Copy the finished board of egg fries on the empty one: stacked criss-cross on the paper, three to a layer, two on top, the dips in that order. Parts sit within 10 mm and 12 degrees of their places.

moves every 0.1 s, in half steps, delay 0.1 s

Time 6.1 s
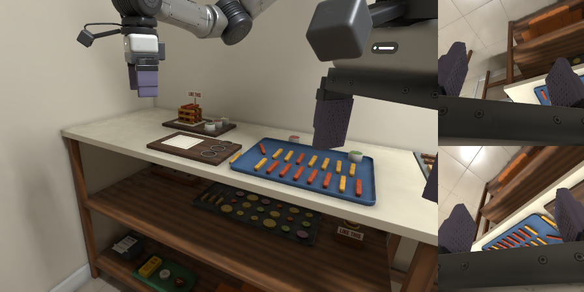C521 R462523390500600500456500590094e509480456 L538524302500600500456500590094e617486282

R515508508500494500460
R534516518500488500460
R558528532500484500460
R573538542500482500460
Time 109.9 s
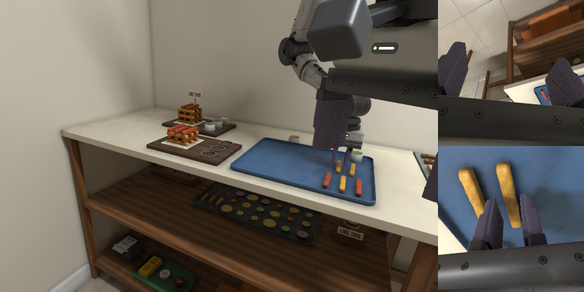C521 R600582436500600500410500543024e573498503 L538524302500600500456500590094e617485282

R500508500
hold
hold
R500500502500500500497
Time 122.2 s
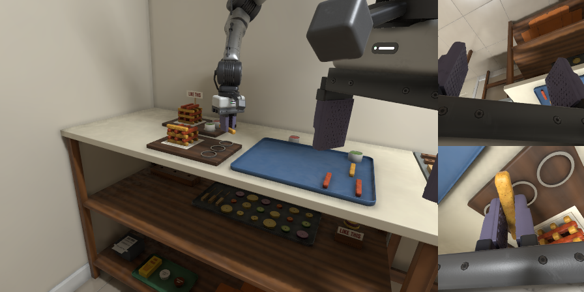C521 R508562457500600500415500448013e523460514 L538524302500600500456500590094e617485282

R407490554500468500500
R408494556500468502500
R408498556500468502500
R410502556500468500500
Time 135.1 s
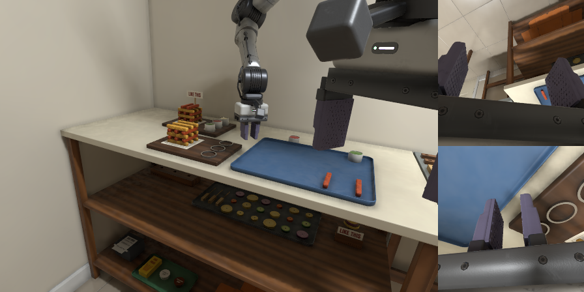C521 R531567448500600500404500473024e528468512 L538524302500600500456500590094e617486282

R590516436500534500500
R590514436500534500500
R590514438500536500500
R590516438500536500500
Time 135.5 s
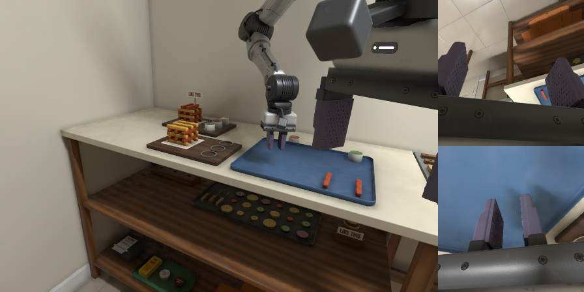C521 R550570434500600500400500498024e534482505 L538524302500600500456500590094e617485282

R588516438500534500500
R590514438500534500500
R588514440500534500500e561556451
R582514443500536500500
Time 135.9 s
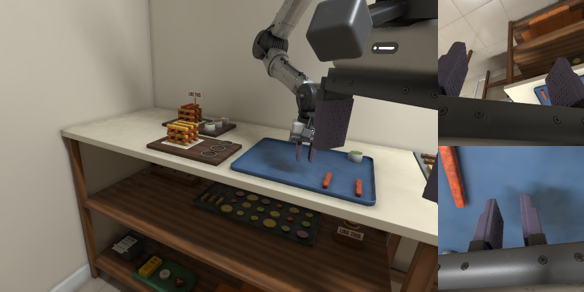C521 R569574421500600500403500524024e547496495 L538524302500600500456500590094e617485282

R564510455500536500500
R547508469500532500500
R523504485500520500500
hold
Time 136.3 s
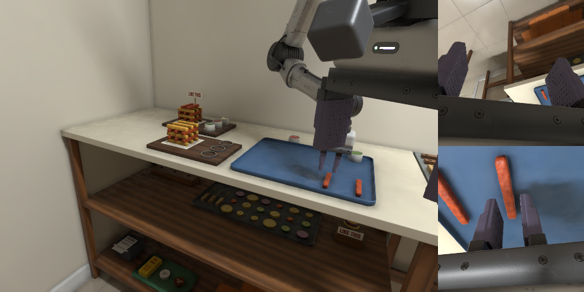C521 R582576412500600501412500547024e560504487 L538524302500600500456500590094e617486282

R498500500
hold
R500506500
R498530500
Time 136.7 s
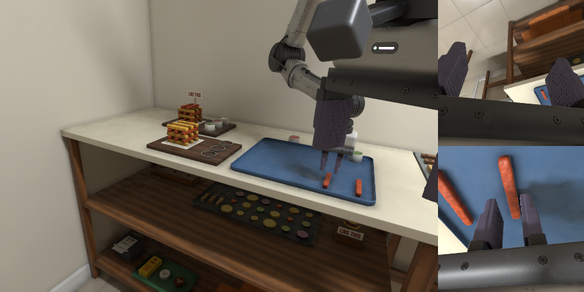C521 R582576412500600500412500548024e561505487 L538524302500600500456500590094e617486282

R498554500498498500497
R498548500
R500526500
hold
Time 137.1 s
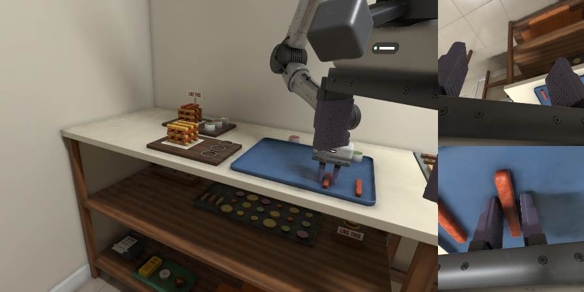C521 R582585412500600500412500547023e562506485 L538524302500600500456500590094e617486282

R500502500
R500500500500500500497
hold
R500500500500500500497
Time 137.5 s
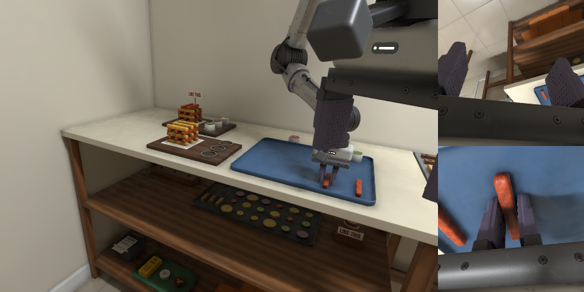C521 R582585412500600500412500547018e562506484 L538524302500600500456500590094e617486282

hold
R500500500500500500497
hold
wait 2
R500478500500500500497
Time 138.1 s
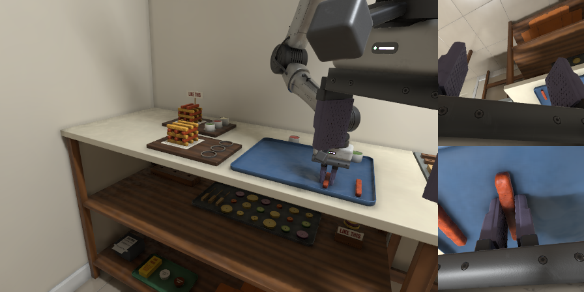C521 R582585412500600500412500547013e562506484 L538524302500600500456500590094e617486282

R494458505
R466448520e467478530
R436450537e448466544
R413462552e441456553
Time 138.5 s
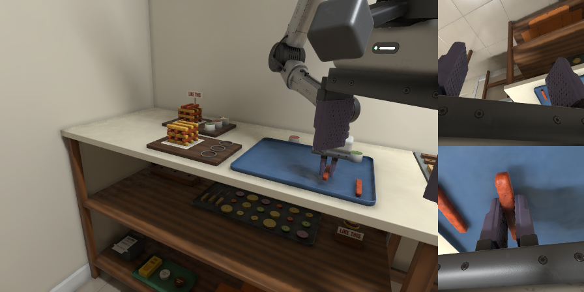C521 R579578414500600499412500547013e559504488 L539524302500600500456500590094e617486282

R408476558
R406484558
R404484557
R404484559
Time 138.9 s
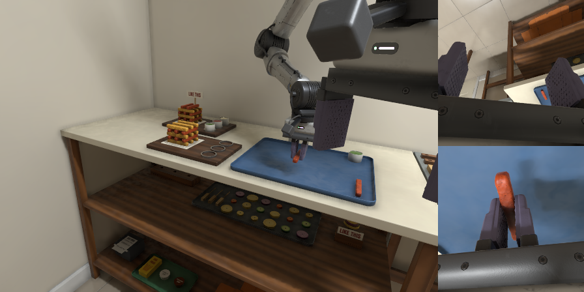C521 R560572425500600500412500547013e547494500 L538524302500600500456500590094e617486282

R404484559
R404484559
R404484557
R404482559
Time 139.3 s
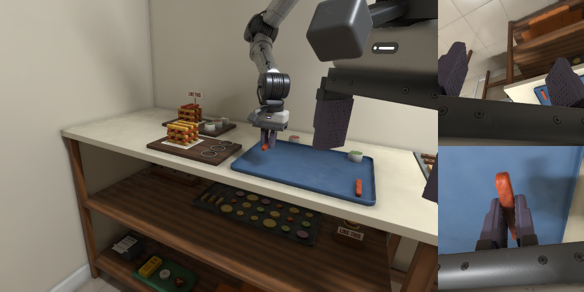C521 R539568438500600500412500547013e539481509 L538524302500600500456500590094e617486282

R406482558
R404482559
R404484557
R404484557
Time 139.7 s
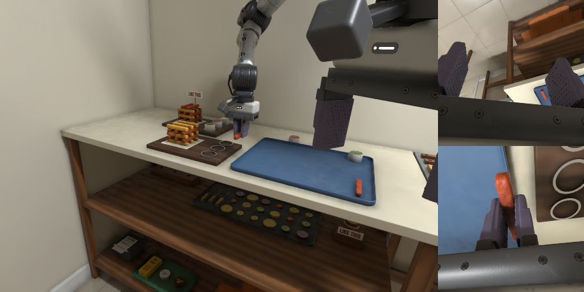C521 R519565450500600499412500547013e533470515 L538524302500600500456500590094e617486282

R404484559
R404484559502500500500
R406486558
R406488556
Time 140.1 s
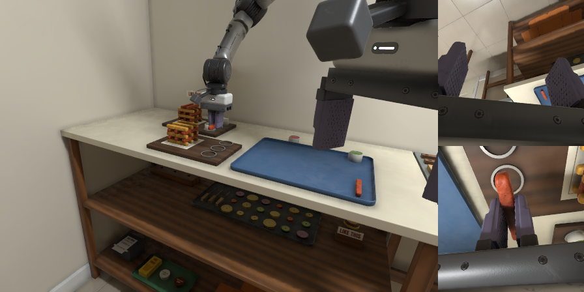C521 R498561463500600500412500547013e528462517 L538524302500600500456500590094e617486282

R404490559e479484492
R404490559
R409490554
R430494544
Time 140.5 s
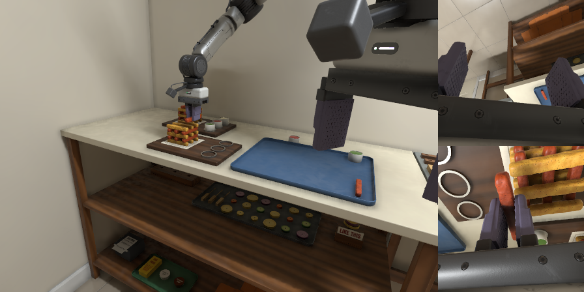C521 R478559475500600500412500547013e524459516 L538524302500600500456500590094e617486282

R451498529
R473498515
hold
hold
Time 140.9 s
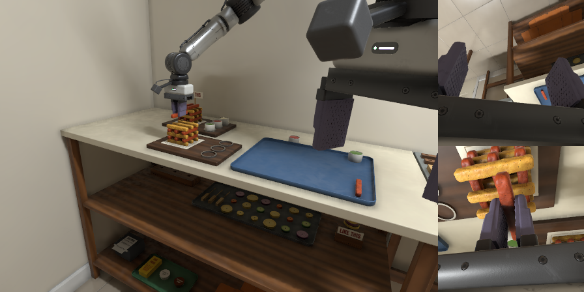C521 R466558482500600500412500547013e522460513 L538524302500600500456500590094e617486282

hold
hold
R500522500
R500540498
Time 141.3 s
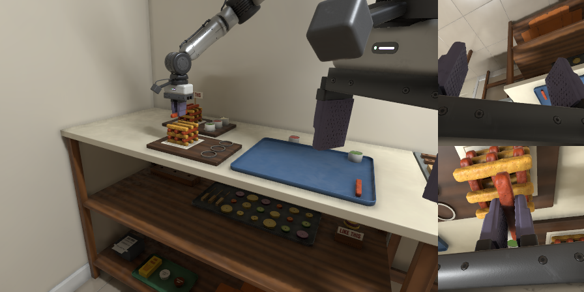C521 R466558482500600500412500547013e522460513 L538524302500600500456500590094e617486282

R502538496
R500522500500502500511
R498508502
hold
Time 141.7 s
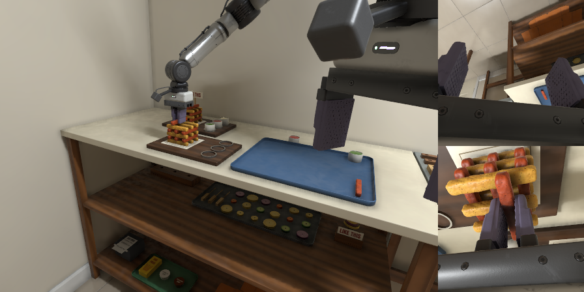C521 R466565482500600500412500548013e522465509 L538524302500600500456500590094e617486282

hold
hold
hold
R502480498
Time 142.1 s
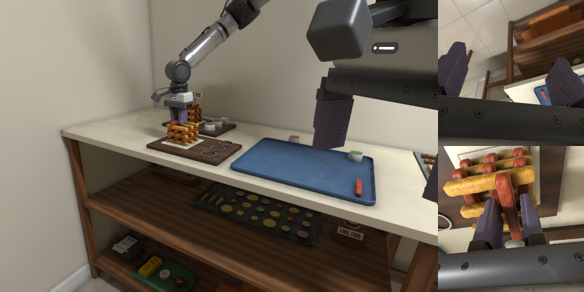C521 R466565482500600500412500548024e522465509 L538524302500600500456500590094e617486282

R508462495
R534458482
R566468463
R587486448
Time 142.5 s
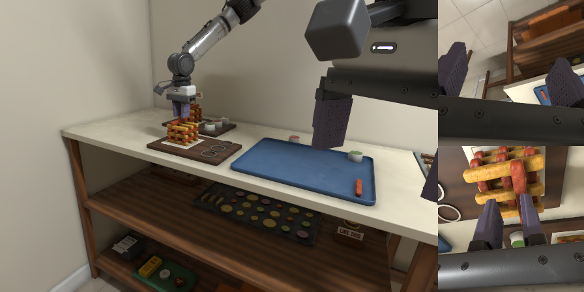C521 R471558479500600500412500548024e523461513 L538524302500600500456500590094e617486282

R592500444500498500500
R594508444
R596512443
R594514444
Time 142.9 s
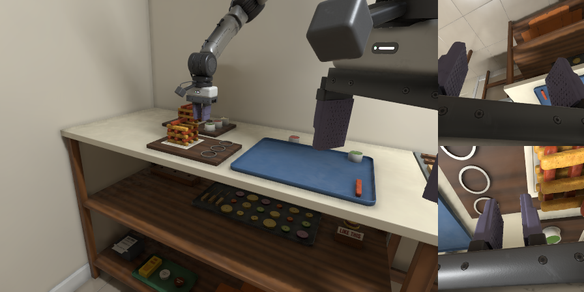C521 R491558467499600501412499547024e527459518 L538524302500600500456500590094e617486282

R594514444e510520495
R594516444
R593516446
R594516444
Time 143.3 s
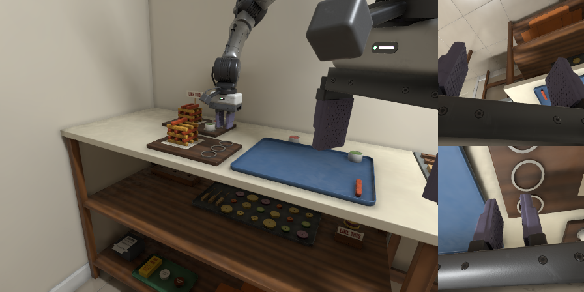C521 R511561455500600500412499547024e529463517 L538524302500600500456500590094e617486282

R594516444
R594516444
R595516446
R594516444
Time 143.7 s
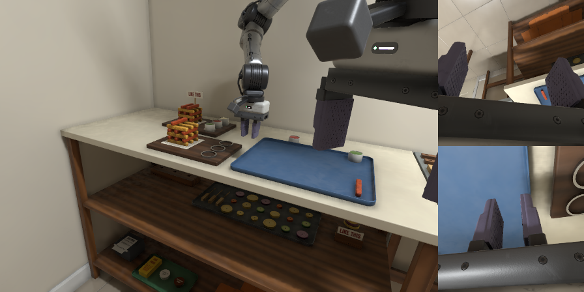C521 R531564443500600500412500547024e534473513 L538524302500600500456500590094e617486282

R594516444500498500500
R594516444
R595516446
R593516446e537554456
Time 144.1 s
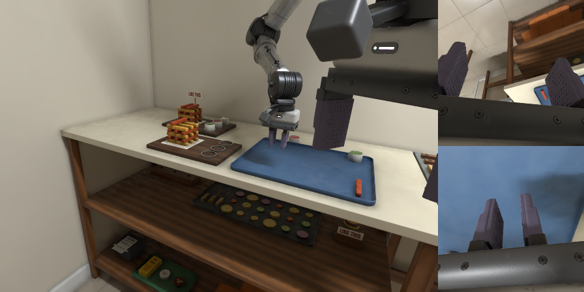C521 R551568431500600500411499546024e541486506 L538524302500600500456500590094e617486282

R592516444
R592516444
R594516444
R594516444
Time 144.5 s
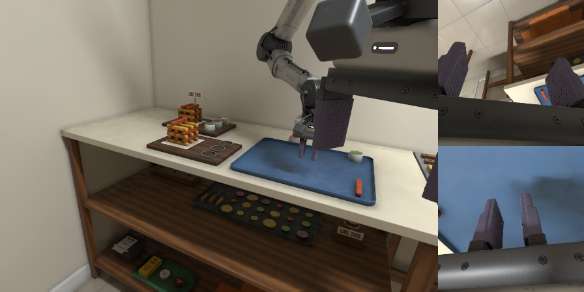C521 R571571419500600500411499546024e551497496 L538524302500600500456500590094e617486282

R594514444
R593514446e556536442
R587514450
R568512458
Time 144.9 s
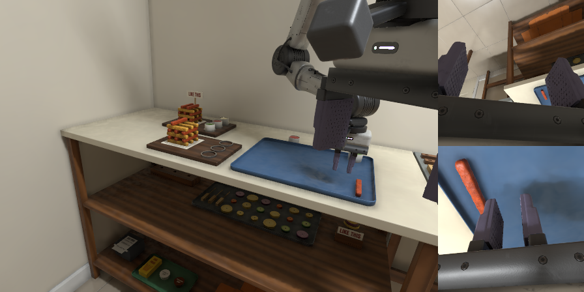C521 R591574408500600500411499546024e564507484 L538524302500600500456500590094e617486282

R549508471498498498500
R523504485
R506500497500500500500
hold
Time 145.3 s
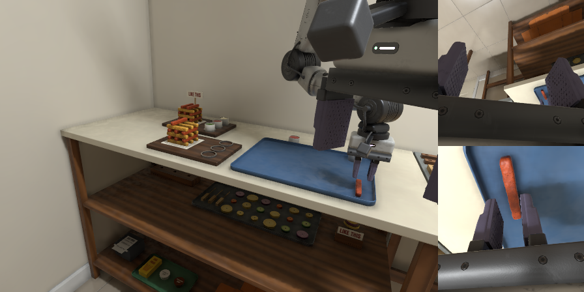C521 R600576402500600500411500546024e571510477 L538524302500600500456500590094e617486282

hold
R500532500
R498558500500498500497
R500550502
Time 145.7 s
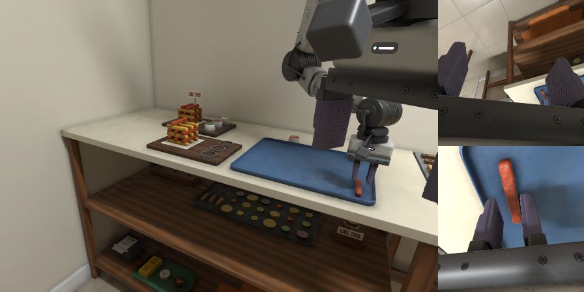C521 R600580403500600500411500546024e572510476 L538524302500600500456500590094e617486282

R500526500
hold
hold
hold
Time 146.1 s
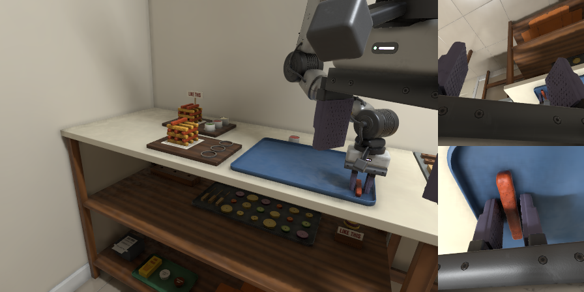C521 R600585403500600500411500545024e573511474 L538524302500600500456500590094e617486282

R500500502500500500497
hold
R500500500500500500497
hold
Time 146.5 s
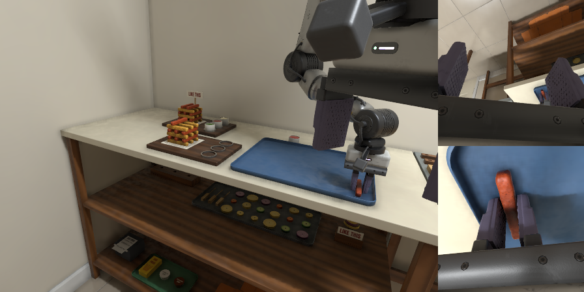C521 R600585403500600500411500545015e572511474 L538524302500600500456500590094e617486282

R500500500500500500497
hold
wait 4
R498480500500500500497
R492458503e485496514
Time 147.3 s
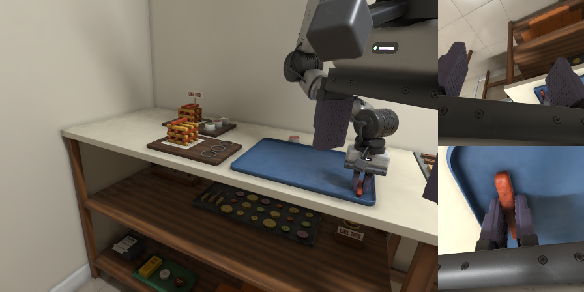C521 R600585403500600500411500545013e572511474 L538524302500600500456500590094e617486282

R468448520e465488532
R438450537500502500500
R413462552
R404476557
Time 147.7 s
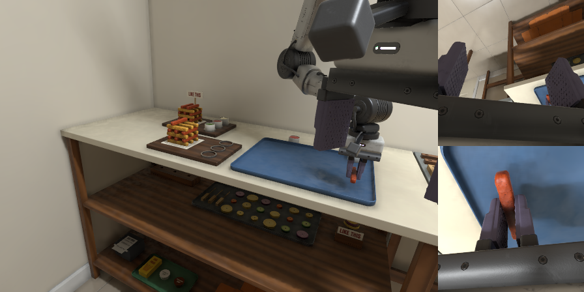C521 R593576407500600500411500546013e566508481 L538524302500600500456500590094e617486282

R402484559
R402484557
R404484559e437448553
R404484557
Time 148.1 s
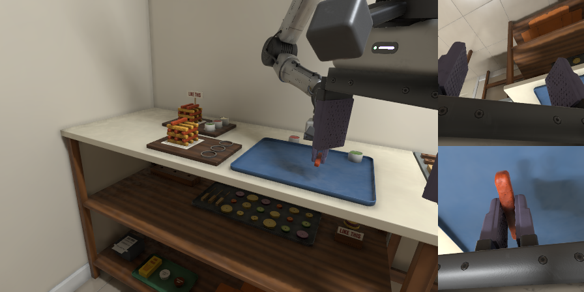C521 R573571419500600500411500546013e554499494 L538524302500600500456500590094e617486282

R402482557
R404482559
R404484559
R404484557
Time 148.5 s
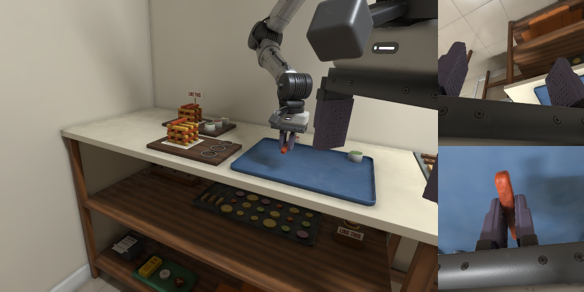C521 R552567431500600500411500546013e542487505 L538524302500600500456500590094e617486282

R406484556
R404482559500502500500
R404482559
R404482559
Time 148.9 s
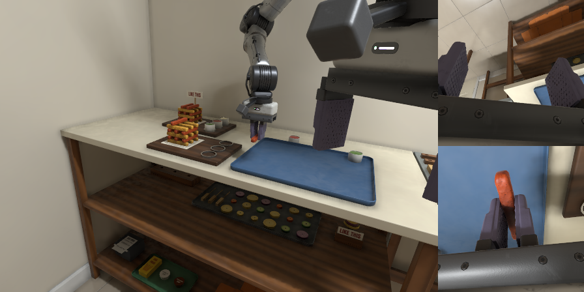C521 R532564443500600500411500546013e535474513 L538524302500600500456500590094e617486282

R404484557
R404484557
R404484557
R404484559
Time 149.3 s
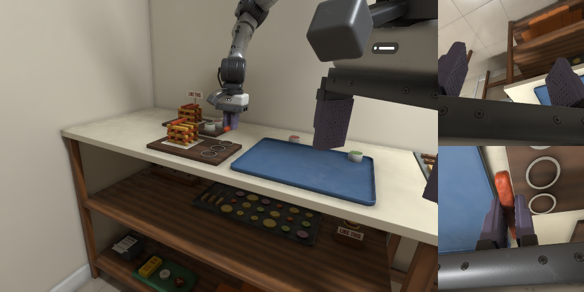C521 R511560456500600500412500547013e530464518 L538524302500600500456500590094e617486282

R404488559
R404492559
R406496556e481486492
R409500554
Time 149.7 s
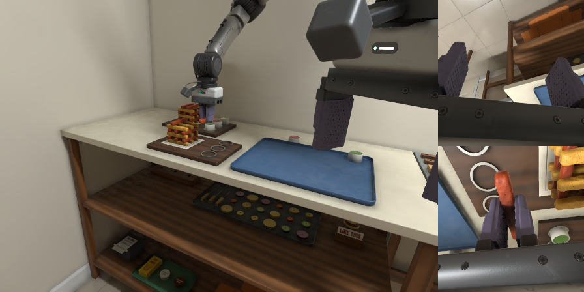C521 R490557468500600500412500547013e527458519 L538524302500600500456500590094e617486282

R426502544
R451504529500502502500
R477502515
R492500505
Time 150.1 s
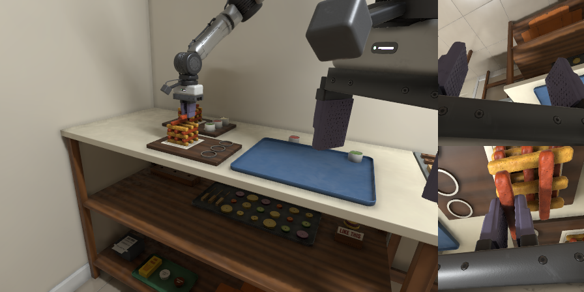C521 R475558478500600499412500547013e524458516 L538524302500600500456500590094e617486282

hold
hold
R500522498
R498540498
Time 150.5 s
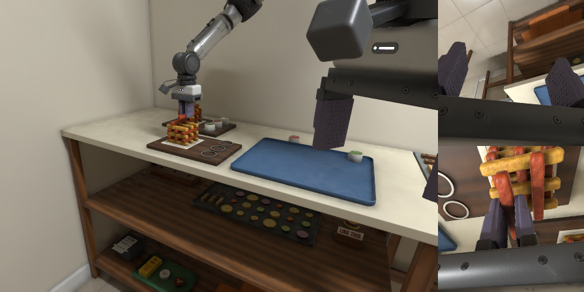C521 R473558478499600500412500548013e524458516 L538524302500600500456500590094e617486282

R500538498
R500522500502500498511
hold
R500502500500500500500
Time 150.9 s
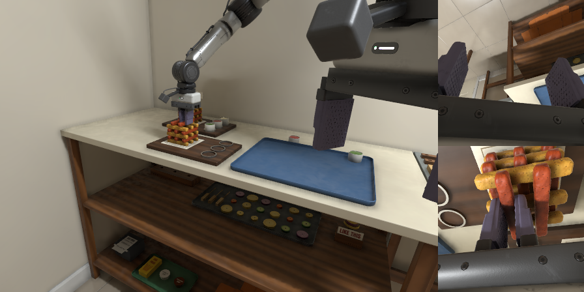C521 R473565478500600500412500547013e523463512 L538524302500600500456500590094e617486282

hold
hold
hold
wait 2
R502480500500498500500
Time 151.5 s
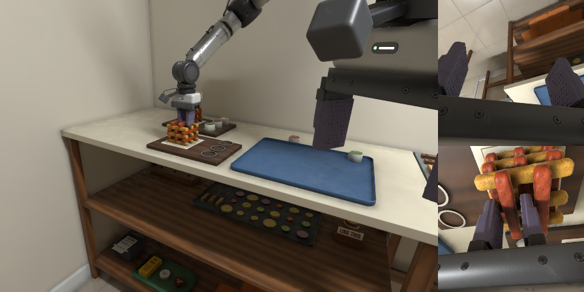C521 R473565478500600500412500547024e523463512 L538524302500600500456500590094e617486282

R506460501500494500534
R523458506500480500500
R545470509500468500500
R562486511500462500500
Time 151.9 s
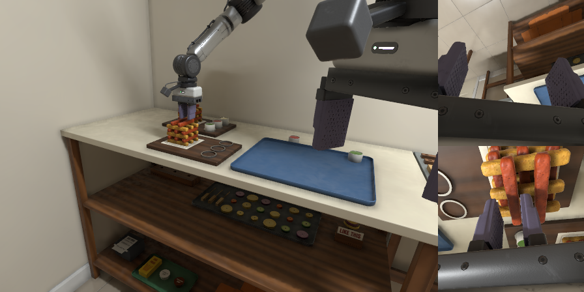C521 R475558478500600500409500542024e524458516 L538524302500600500456500590094e617486282

R566496513500460500500
R566504513500460498500
R566506513500460498500
R566506515498460500500
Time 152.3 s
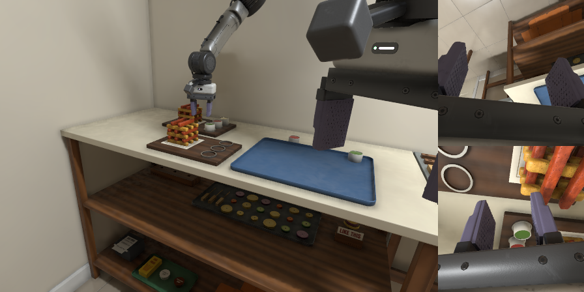C521 R489557481500600500401500514049e528452523 L538524302500600500456500590094e617486282

R566506515498460500500
R566506513500460500500
R566508513500460500500
R566508513500460500500
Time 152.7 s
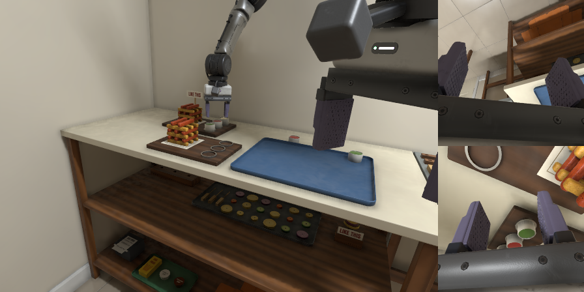C521 R503558484500600500401500484058e532448527 L538524302500600500456500590094e617486282

R564508513500460500500
R564508513500460500500
R564508513500460498500
R566508513500460498500
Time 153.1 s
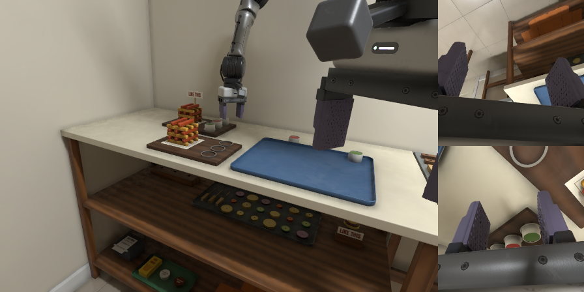C521 R517560487500600500411499455058e534446529 L538524302500600500456500590094e617486282

R566508515500462500500
R566510515500462500500
R566510513500460500500
R564508513500460500500
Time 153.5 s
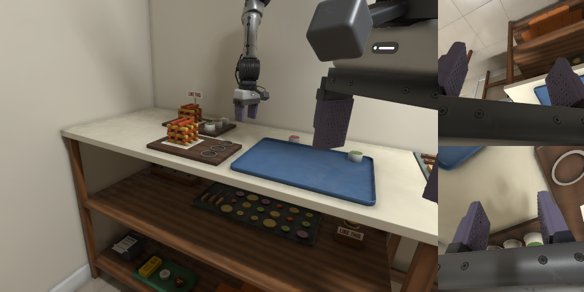C521 R531562490500600500427500431058e537445531 L538524302500600500456500590094e617486282

R566508513500460500500
R564508513500460500500
R566508513500460500500
R564508513500462500500
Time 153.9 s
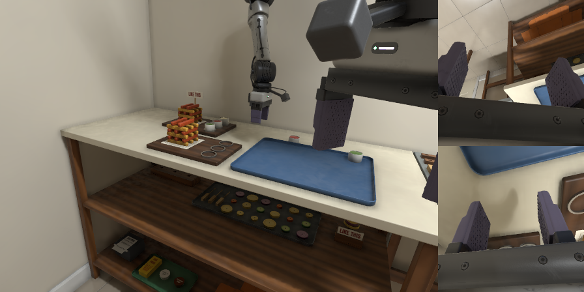C521 R545563493500600500451500413058e539446532 L538524302500600500456500590094e617486282

R566508513500462500500
R566508513500460500500
R564508513500460500500
R564510515500460500500
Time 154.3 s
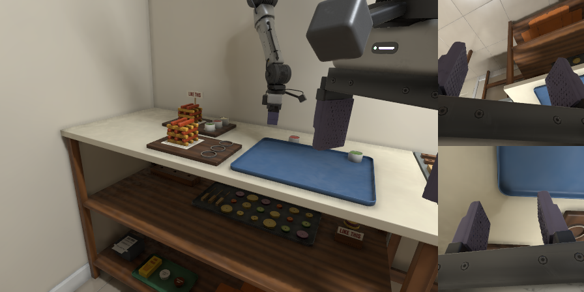C521 R559565496500600500479500402058e542448533 L538524302500600500456500590094e617486282

R564510515500460500500
R566508513500460500500e510520497
R566508513500460500500
R564508513500462500500
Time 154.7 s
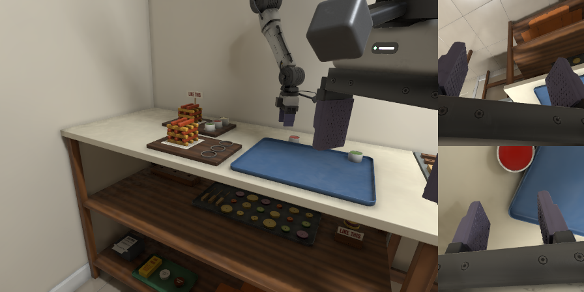C521 R573567499500600500508500400058e545452533 L538524302500600500456500590094e617486282

R566508515502462500500
R564508513500460500500
R566508513500460500500
R566508513500460500500
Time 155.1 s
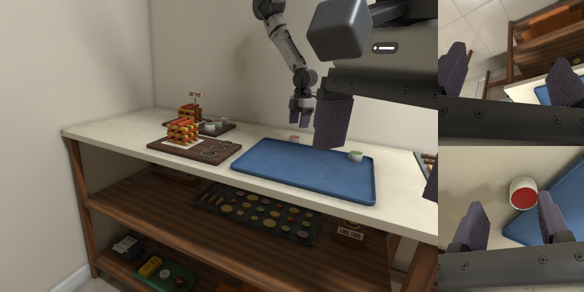C521 R586569502500600500537500407058e549457532 L538524302500600500456500590094e617486282

R566508513500460500500
R564508513500460500500
R564508513500460500500
R566508513500462498500
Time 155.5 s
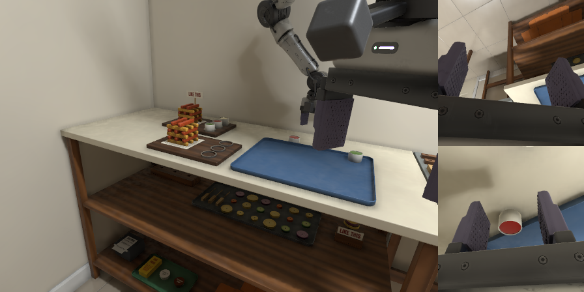C521 R600571505499600500563500422058e554463532 L538524302500600500456500590094e617486282

R564508513502462500500
R558508514502460500500
R547506511500462500500
R527504505500476500500
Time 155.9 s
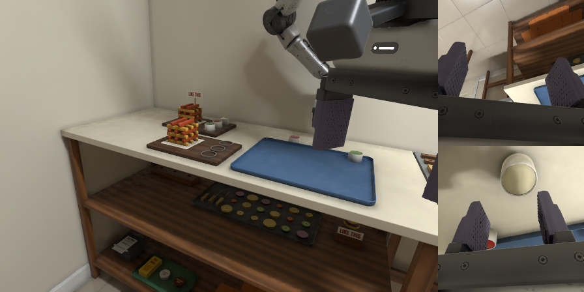C521 R614572507500600500583500444058e560469530 L538524302500600500456500590094e617486282

hold
R500500500
hold
R500504500
